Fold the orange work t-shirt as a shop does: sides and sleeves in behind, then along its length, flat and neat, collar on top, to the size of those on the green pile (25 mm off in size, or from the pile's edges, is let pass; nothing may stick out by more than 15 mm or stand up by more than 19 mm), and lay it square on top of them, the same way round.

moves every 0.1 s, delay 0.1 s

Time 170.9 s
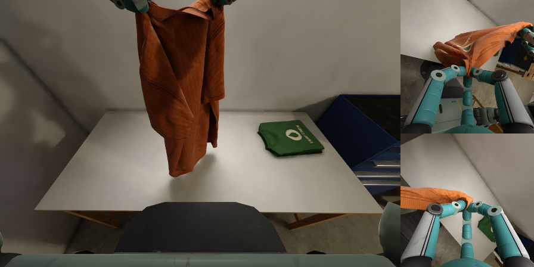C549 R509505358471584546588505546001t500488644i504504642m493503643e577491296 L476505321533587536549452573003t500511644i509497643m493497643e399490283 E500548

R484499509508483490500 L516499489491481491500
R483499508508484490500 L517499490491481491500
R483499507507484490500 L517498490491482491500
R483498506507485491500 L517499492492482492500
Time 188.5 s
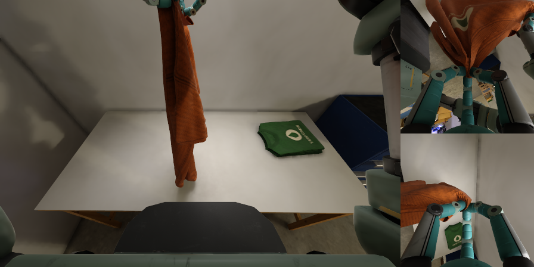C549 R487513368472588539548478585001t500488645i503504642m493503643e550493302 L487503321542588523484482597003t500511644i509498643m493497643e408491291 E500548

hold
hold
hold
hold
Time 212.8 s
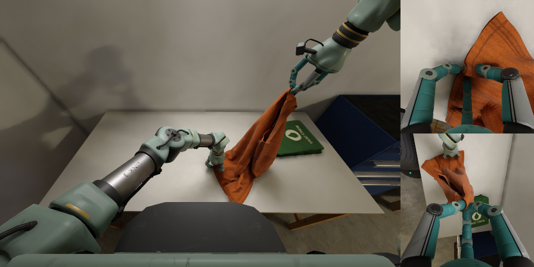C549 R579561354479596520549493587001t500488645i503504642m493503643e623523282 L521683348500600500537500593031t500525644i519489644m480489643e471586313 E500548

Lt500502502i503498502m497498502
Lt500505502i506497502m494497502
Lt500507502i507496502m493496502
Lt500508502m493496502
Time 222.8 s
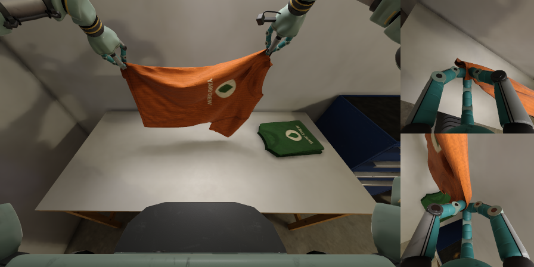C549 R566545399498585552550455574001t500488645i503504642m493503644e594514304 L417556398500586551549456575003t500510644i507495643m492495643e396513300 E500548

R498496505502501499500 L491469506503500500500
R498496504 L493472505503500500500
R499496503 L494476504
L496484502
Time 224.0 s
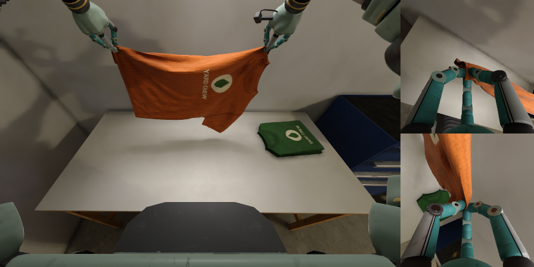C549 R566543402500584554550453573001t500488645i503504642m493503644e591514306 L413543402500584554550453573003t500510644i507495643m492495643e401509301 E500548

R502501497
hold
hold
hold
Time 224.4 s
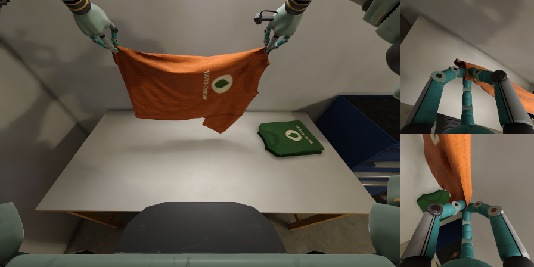C549 R566544402500584554550453573001t500488645i503504642m493503644e591514306 L414544402500584554550453573003t500510644i507495643m492495643e401509301 E500548

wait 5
R501499498 L500500498
R501500498499500500500 L500501498
R502502498 L499502498499500500500
R502503498498500500500 L498503497498500500500
R503504498498500500500 L498504497
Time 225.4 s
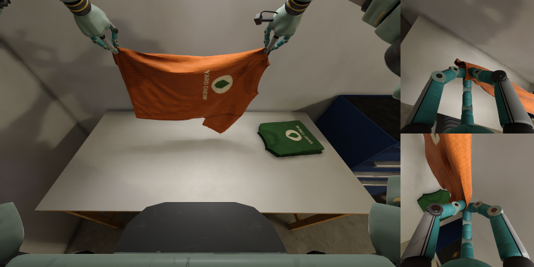C549 R566545402500585553550454573001t500488645i503504642m493503644e591514306 L414545402500584554549453573003t500510644i507495643m492495643e401509301 E500548

R503504498498500500500 L498504498498500500500
R503504497498500500500 L498504498498500500500
R503504497498500500500 L498503498498500500500
R503503498498500500500 L498503497498500500500
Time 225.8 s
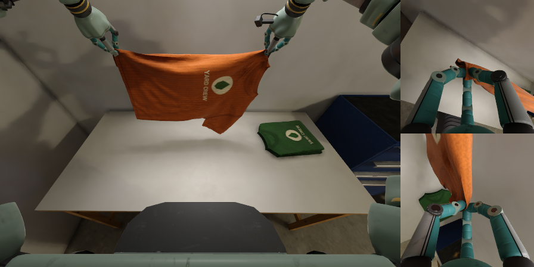C549 R567546402500586551550456574001t500488645i503504642m493503644e591515307 L413547402500586552550455574003t500510644i507495643m492495643e402510302 E500548

R502503498 L498502497
R501501498499500500500
hold
hold
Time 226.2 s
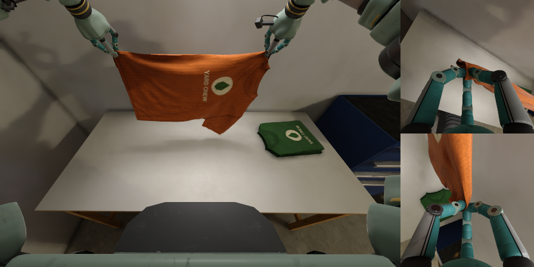C549 R568548402500587550550457575001t500488645i503504642m493503644e590515307 L412548402500587550550456575003t500510644i507495643m492495643e402511302 E500548

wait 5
R500499500501500500500 L500499501501500500500
R501499504503500500500 L500499504503500500500
R501499509505500500500 L500499509505500500500
R501500513507500500500 L500499512506500500500
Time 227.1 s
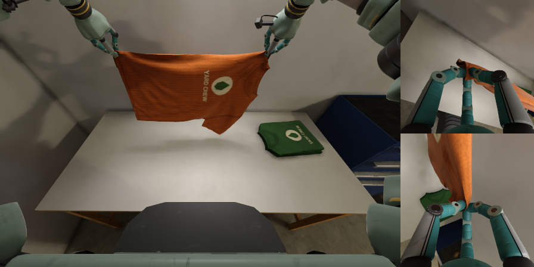C549 R568548403500586550550456575001t500488645i503504642m493503644e590516307 L412548402500586551550456575003t500510644i507495643m492495643e402511303 E500548

R500500516508500500500 L500500516508500500500
R500500519509500500500 L500500519509500500500
R501501521510500500500 L500501522511500500500
R501501523511500500500 L500502523511500501500
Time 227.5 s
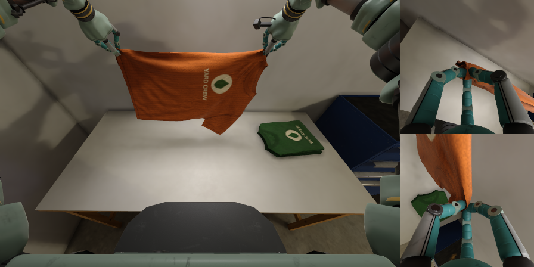C549 R568548408500582557550451571001t500488645i503504642m493503644e589518309 L412548408500582558550450571003t500510644i507495643m492495643e403514304 E500548

R501502524512500500500 L500502524511500501500
R501503525512500500500 L501502524511500500500
R501504524511500500500 L501503524511500500500
R501505523510500500500 L501506523511500500500
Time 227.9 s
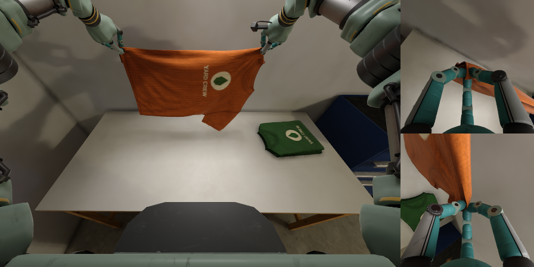C549 R568549417500574567550442565001t500488645i504504642m493503644e588522311 L412549417500574567550442564003t500510644i507495643m492495643e405518307 E500548

R500507522510500500500 L500507522510500500500
R500509520509500500500 L499509520509500500500
R500509517508500500500 L500509517508500500500
R501509514507500500500 L500509514507500500500
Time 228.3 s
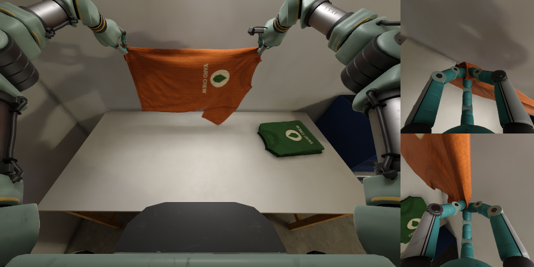C549 R568551426500567574550436558001t500488645i504504642m493503644e585527314 L412551426500567575550435558003t500510644i507496643m492495643e407523311 E500548

R501507511506500500500 L500507510506500500500
R501505507505500500500 L501505506505500500500
R500502503 L501502502
hold
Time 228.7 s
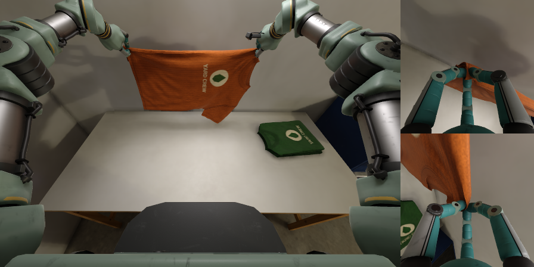C549 R568554431500562579550432554001t500488645i504504642m493503644e583531315 L412554431500561579550431553003t500510644i507496643m492495643e409527313 E500548

hold
L501499496
hold
hold
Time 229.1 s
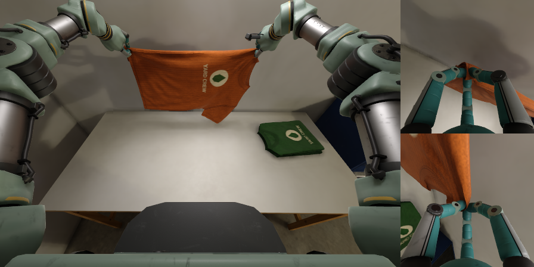C549 R568554432500560580550431553001t500488645i504504642m493503644e583531316 L412554432500560580550431552003t500510644i507496643m492495643e409528313 E500548

hold
hold
L501498494
hold
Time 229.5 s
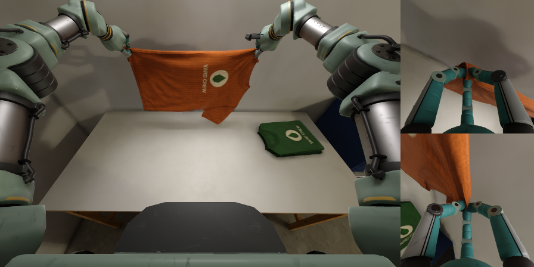C549 R568555432500561580550431553001t500488645i504504642m493503644e583531316 L412554432500560580550431552003t500510644i507496643m492495643e410528313 E500548

hold
hold
hold
R500502491498500500500 L501502490498500500500
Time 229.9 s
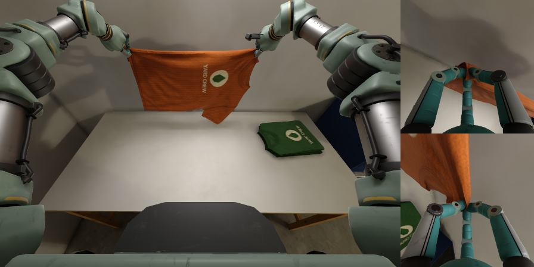C549 R568554432500561580550431553001t500488645i504504642m493503644e583531316 L412554431500560580550431552003t500510644i507496643m492495643e409528313 E500548

R500505485497500500500 L501505485497500500500
R500508480495500500500 L501508480495500500500
R500508479495500500500 L500509478495499500500
R500510479494500500500 L501509478494500500500
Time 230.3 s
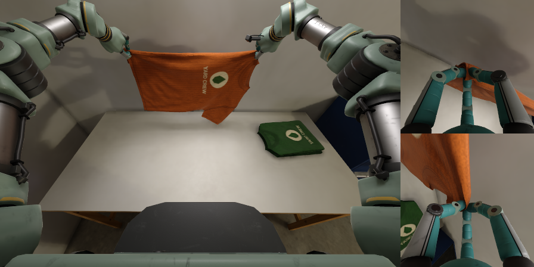C549 R568556429500563578550433555001t500488645i504504642m493503644e586531314 L412556429500563578550432554003t500510644i507496643m492495643e405527311 E500548

R500510479494500500500 L501511479494500500500
R500512479494500500500 L501511480494500500500e495496496
R501512480494500500500 L501512480494500500500
R500514480494500500500 L501513480494500500500
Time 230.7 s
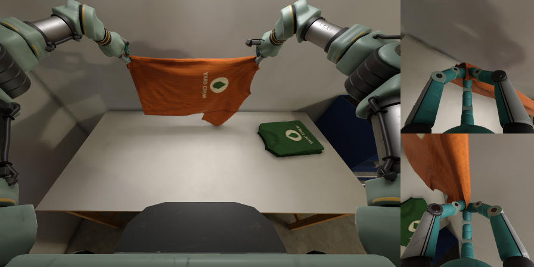C549 R568560423500568573550436559001t500488645i504504642m493503644e591530312 L412560423500568574550436559003t500510644i507496643m492495643e401525308 E500548

R501514480494500500500 L500514479494500500500
R500516480494500500500 L500515480494500500500
R500517481494500500500 L500517480494500500500
R500518482494500500500 L500519481494500500500
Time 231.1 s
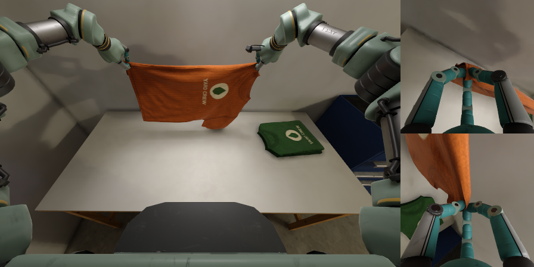C549 R568565417500573569550440563001t500488645i504504642m493503644e595531310 L412565417500572569550440563003t500510644i507496643m492495643e397524305 E500548

R500520482494500500500 L500520482494500500500
R501520482494500500500 L501520482494500500500
R501521482495500500500 L501521482495500500500
R500521482495500500500 L501521482495500500500
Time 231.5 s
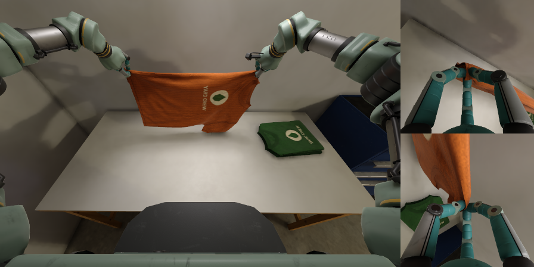C549 R568572411500577564550445567000t500488645i504504642m493503644e598532309 L412572411500577564550445567003t500510644i507495643m492495643e394524304 E500548

R500521482495500500500 L500521482495500500500
R500520481494500500500 L500520481494500500500
R500520481494500500500 L500520480494500500500
R500519480494500500500 L500519480494500500500
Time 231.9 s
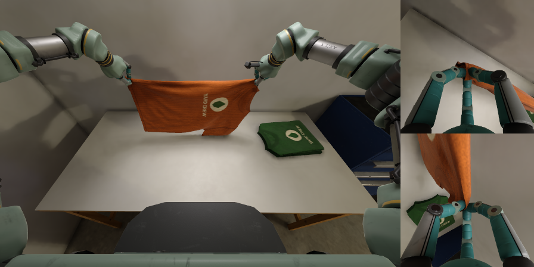C549 R568580406500581559550449570000t500488645i503504642m493503644e601534308 L412580406500580559550449570003t500510644i507495643m492495643e391526302 E500548

R501518480494500500500 L500517479494500500500
R501516478494500500500 L500515478494500500500
R501514477494500500500 L501513477494500500500
R500512475494500500500 L501512475494500500500
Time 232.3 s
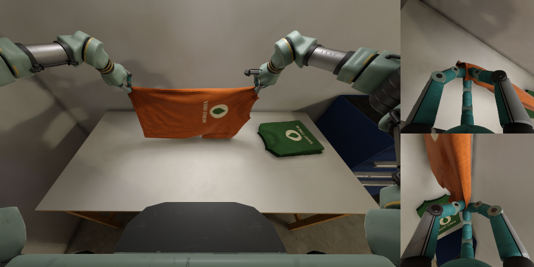C549 R568586400500585553550454573000t500488645i503504642m493503644e604535306 L412586399500584554550453573003t500510644i507495643m492495643e389526300 E500548

R500510474494500500500 L501511474494500500500
R500509473494500500500 L500510473494500500500
R500509473494500500500 L500509473495500500500
R501509472494500500500 L500508472495500500500
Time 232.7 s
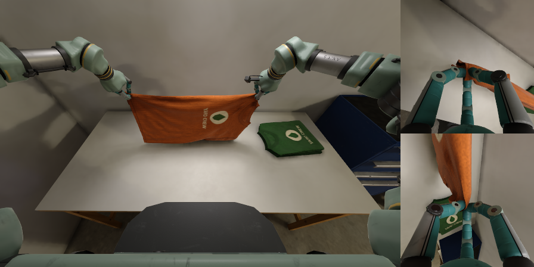C549 R568591392500588548550458576000t500488645i503504642m493503644e607535304 L412591392500588548550458576003t500510644i507495643m492495643e386526298 E500548

R500509472495500500500 L500508471495500500500
R500508472495500500500i482488485 L501508472494500500500
R501509473495500500500 L500509472494500500500e492507495
R500509474495500500500 L500510474494500500500
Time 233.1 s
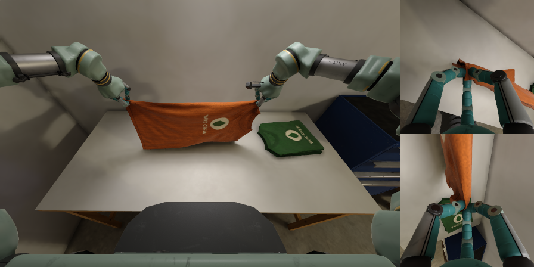C549 R568594383500591542550463579000t500488645i503504642m493503644e611535301 L412594383500590543550463578003t500510644i507495643m492495643e382526294 E500548

R501511474495500500500 L500511475495500500500
R500511475495500500500 L500511476496500500500
R500512476495500501500 L500511476496500500500
R500512477495500501500 L500512477496500500500
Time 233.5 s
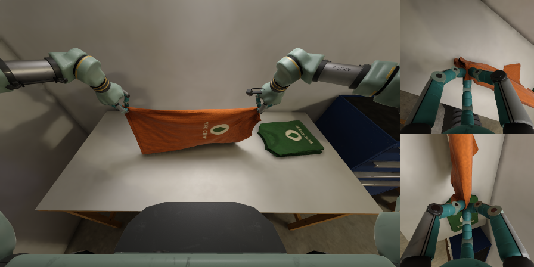C549 R568598375500593537550467581000t500488645i503504642m493503644e614536299 L412598375500593537550468580003t500510644i507495643m492495643e378528291 E500548

R500513478496500500500 L501512478496500500500
R500513479496500500500 L501513478496500500500
R501514479496500500500 L500514479496500500500
R501514480496500500500 L500514480496500500500e494513498
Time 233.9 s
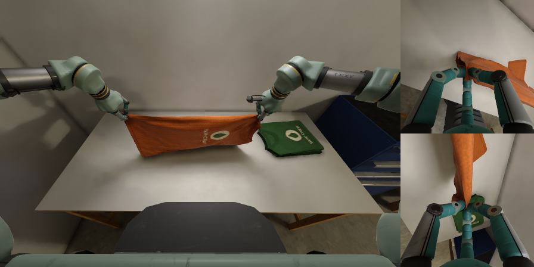C549 R568603368500594533550472582000t500488645i503504642m493503644e616537297 L412602368500594533550471582003t500510644i507495643m492495643e376529289 E500548

R501514480496500500500 L500514480496500500500
R500514481497500500500 L500514481496500500500
R500514481497500500500 L500513482497500500500
R500514482497500500500 L500514482497499500500
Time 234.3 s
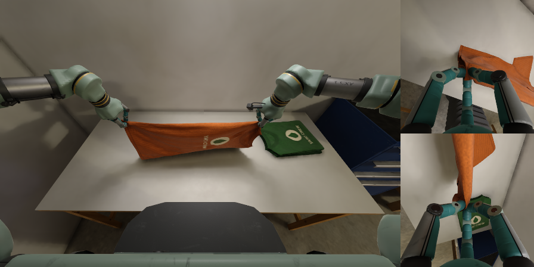C549 R568608362500596529550475583000t500488645i503504642m493503644e618539295 L412608362500596529550475583003t500510644i507495643m492495643e373532287 E500548

R500514483497500500500 L500514482497499500500
R500513484497500500500 L501514483497500500500
R500512485 L501512485497500500500
R501508490498500500500 L500508489
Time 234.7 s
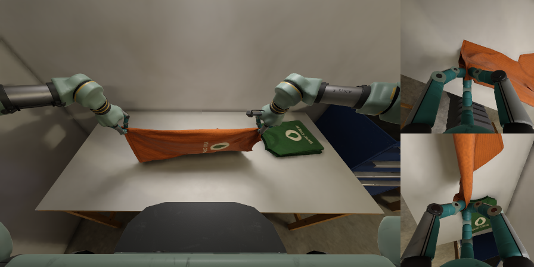C549 R568613356500597525550478584000t500488645i503504642m493503644e619542295 L412613356500597526550478584003t500510644i507495643m492495643e372535286 E500548

R501504494
L500500497
hold
hold
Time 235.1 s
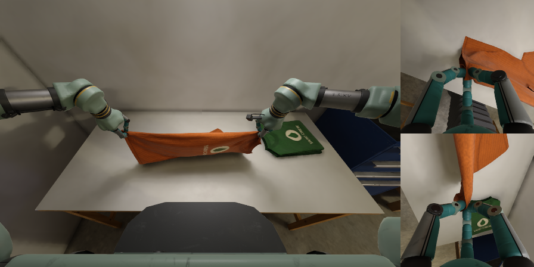C549 R568615354500597524550479584000t500488645i503504642m493503644e620543294 L412615354500597524550479584003t500510644i507495643m492495643e371536285 E500548

hold
hold
L500498500
R500498500 L499498501
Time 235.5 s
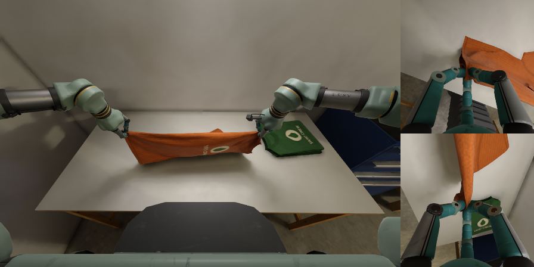C549 R568615354500597524550479584000t500488645i503504642m493503644e620543294 L412615354500597524550479584003t500510644i507495643m492495643e371536285 E500548

hold
hold
hold
hold
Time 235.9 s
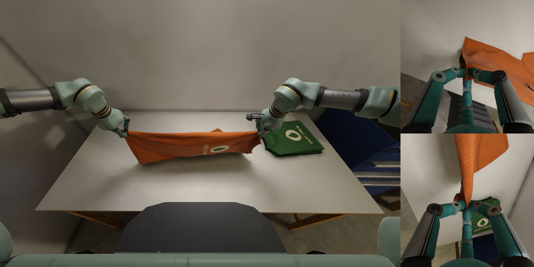C549 R568615355500597524550479584000t500488645i503504642m493503644e620543294 L412615354500597524550479584003t500510644i507495643m492495643e371536286 E500548

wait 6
R501498501 L500496502
R501496503501500500500 L500493505501501500500
R500494506502500500500 L501490510502501500500
R500491508503500500500 L501487513
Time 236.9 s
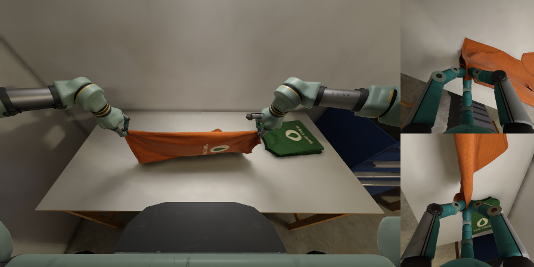C549 R568615355500597524550479584000t500488645i503504642m493503644e619543294 L412614356500597524550479584003t500510644i507495643m492495643e372535286 E500548

R500489510503500500500 L501484517503501501500
R501488512503500500500 L500482520504501501500
R500487515504500500500 L500480523504501501500
R500486516505500500500 L500478525505502501500
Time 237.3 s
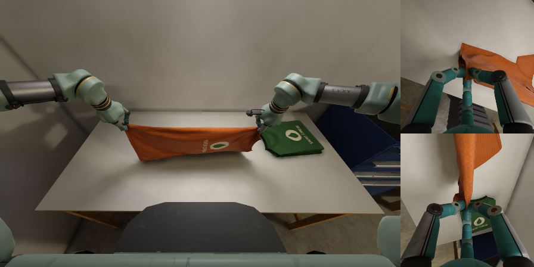C549 R568612359500596527550476584000t500488645i503504642m493503644e619542295 L412610362500596528551476583003t500510644i507495643m492495643e374534288 E500548

R500485518505500500500 L501477528505502501500
R501485518505500500500 L501477529506502501500
R501484519506500500500 L501477531506502501500
R500484520506500500500 L501477532506502500500
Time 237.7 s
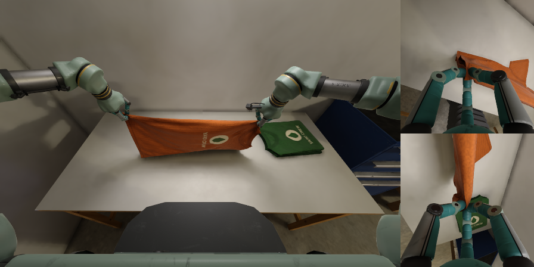C549 R568608366500595532550472582000t500488645i503504642m493503644e617540296 L412603371499594533553472580003t500510644i507495643m492495643e377532291 E500548

R500484521507500500500 L501477533506502501500
R500484521507500500500 L501478534507502501500
R500484521507500500500 L501479534507502501500
R500484520507500500500 L501480533507502501500
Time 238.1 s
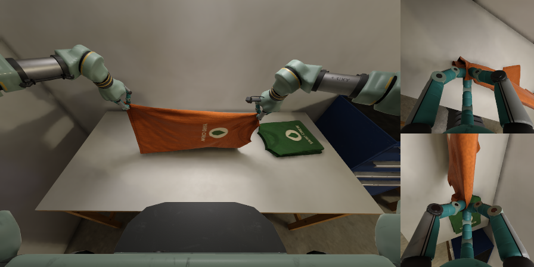C549 R568603373500592539550466580000t500488645i503504642m493503644e616539297 L412596383500592539555467577003t500510644i507495643m492495643e381530295 E500548

R501485519507500500500 L501481532507502501500
R501486518507500500500 L501482530507502501500
R500487517506500500500 L502484529507502501500
R500487516506500500500 L502485527506502501500
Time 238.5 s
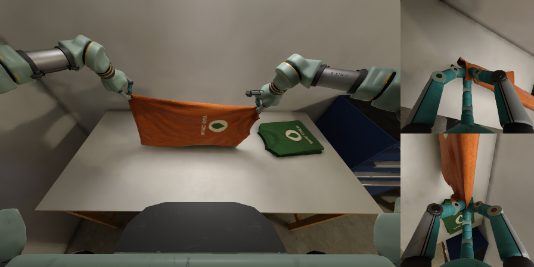C549 R568598380500589546550460577001t500488645i503504642m493503644e614538299 L412590394500589546557463573003t500510644i507495643m492495643e386530300 E500548

R500489514505500500500 L502487524506502501500
R501490512505500500500 L501489520505501501500
R500492509504500500500 L500491516504501501500
R500494506503500500500 L501493511503501501500
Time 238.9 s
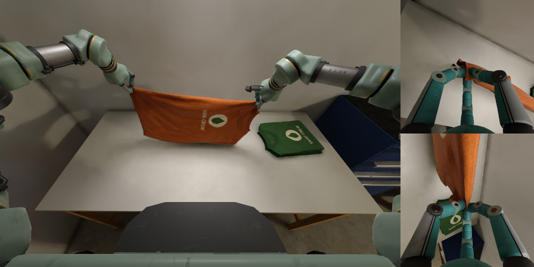C549 R568595385500586551550456575001t500488645i503504642m493503644e613538300 L413586403500586551559459569003t500510644i507495643m492495643e391531304 E500548

R500495503 L501495506
L500497502502500500500
R500498499501500500500
hold
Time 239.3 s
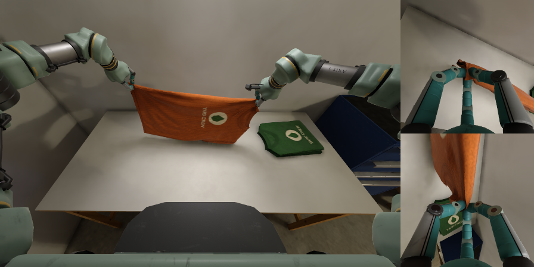C549 R568594387500585552550455574001t500488645i503504642m493503644e612538300 L413585405500585553560458568003t500510644i507495643m492495643e393531305 E500548

hold
hold
hold
hold
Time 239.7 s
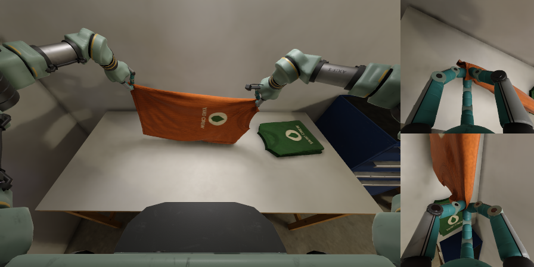C549 R568594387500585553550454574001t500488645i503504642m493503644e612538300 L413585406500585553560457568003t500510644i507495643m492495643e393531305 E500548

L500498497
hold
L500498497
R500498498
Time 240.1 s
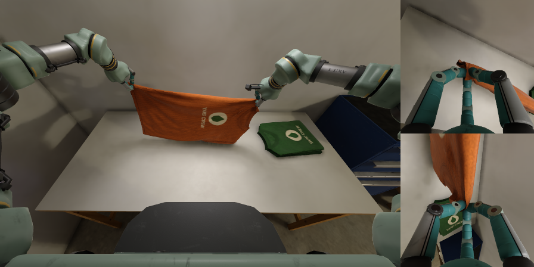C549 R568594387500585553550454574001t500488645i503504642m493503644e612538300 L413585405500585553560457568003t500510644i507495643m492495643e393531305 E500548

hold
hold
R500500496499500500500 L500502494499500500500
R500502494498500500500 L500506490498500500500
R500504492497500500500 L499510486497499500500
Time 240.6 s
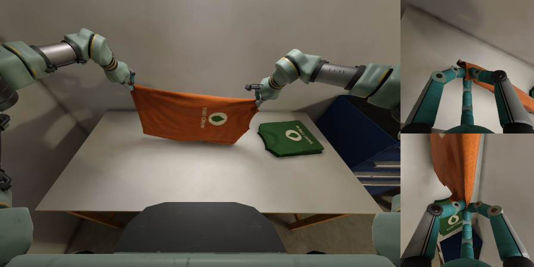C549 R568594387500585552550455574001t500488645i503504642m493503644e612538300 L413586405500585553560458568003t500510644i507495643m492495643e393531305 E500548

R500505490497500500500 L499512483497499500500
R500507488496500500500 L499514481496499499500
R500508487495500500500 L499516478495499499500e495502497
R500510486495500500500 L499518476495498499500
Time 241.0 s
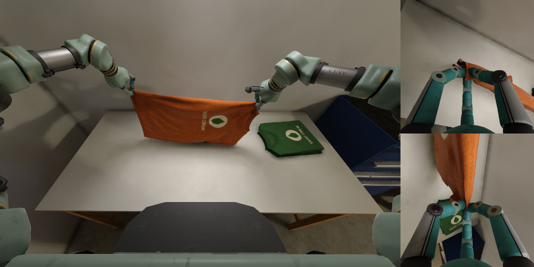C549 R568597384500587549550457576001t500488645i503504642m493503644e613538300 L413590400500587550559460570003t500510644i507495643m492495643e390532303 E500548

R500512485494500500500 L499519474494498499500
R501514484494500500500 L499519472494498499500
R501515483493500500500 L499519470493498499500
R501516482493500500500 L499520469493498499500
